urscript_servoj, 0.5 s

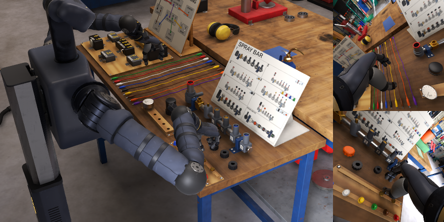R joints 48 53 -70 128 25 -77 70, 471 -173 922, 5 1 -100, 100 5 5, 24, tips 15 27 124, 23 67 126, 6 67 125, -10 40 66, -21 39 59. L joints 92 76 -89 124 59 -73 63, 496 327 1062, 0 0 -100, -98 -18 0, 60, tips 15 -9 124, 24 -84 125, 6 -85 126, -10 -40 66, -21 -39 60. Torso joints 742. Base. Camera -232 -1348 1985, 35 76 -55, 89 -45 -5
servoj([0.8442, 0.9332, -1.2279, 2.2300, 0.4385, -1.3425, 1.2258]) # right
rq_move(190) # right
set_thumb([0.015, 0.027, 0.124]) # right
set_index([0.023, 0.067, 0.126]) # right
set_middle([0.006, 0.067, 0.125]) # right
set_ring([-0.010, 0.040, 0.066]) # right
set_little([-0.021, 0.039, 0.059]) # right
servoj([1.5989, 1.3282, -1.5542, 2.1677, 1.0336, -1.2772, 1.1011]) # left
rq_move(95) # left
set_thumb([0.015, -0.009, 0.124]) # left
set_index([0.024, -0.084, 0.125]) # left
set_middle([0.006, -0.085, 0.126]) # left
set_ring([-0.010, -0.040, 0.066]) # left
set_little([-0.021, -0.039, 0.060]) # left
set_torso([0.742])
set_base([0.000, 0.000, 0.0000])

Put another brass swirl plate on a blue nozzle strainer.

servoj([0.7660, 0.9766, -1.2501, 2.2637, 0.3539, -1.3354, 1.2897]) # right
rq_move(189) # right
servoj([1.5992, 1.3283, -1.5542, 2.1690, 1.0324, -1.2784, 1.1020]) # left
set_middle([0.006, -0.085, 0.125]) # left
set_little([-0.022, -0.039, 0.059]) # left
set_base([0.000, 0.000, 0.0001])
